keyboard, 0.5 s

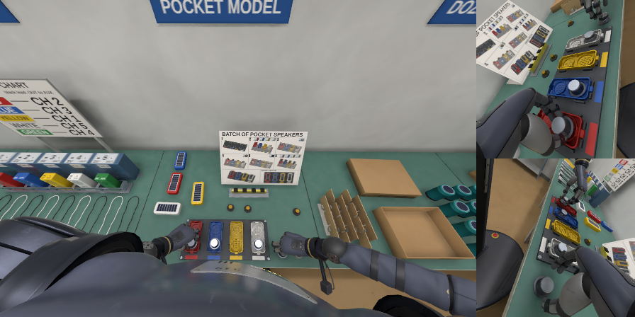R 193 752 70, 0 100 0, -96 0 27, 52, tips 15 13 125, 24 80 126, 6 80 126, -10 40 66, -21 39 59. L -197 749 103, 0 100 0, -72 0 -70, 24, tips 15 -25 124, 24 -64 125, 7 -64 125, -10 -42 56, -22 -42 51. Base. Camera 801, 0 81 58, 100 0 0

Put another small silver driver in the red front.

L> f13 w1 x15 thumb 1 1 0
